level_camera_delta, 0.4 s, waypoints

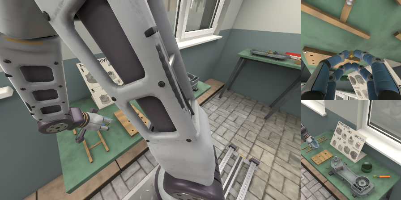R -227 437 334, 21 82 53, -93 -1 37, 9, tips 18 -11 147, 18 15 147, -18 7 146, -18 -5 146. Base. Head -39 40. Camera 490, 0 64 77, 100 0 0

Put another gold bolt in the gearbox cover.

R582373550460503518491t500505498i500494498m500496499r500504498 B500500500
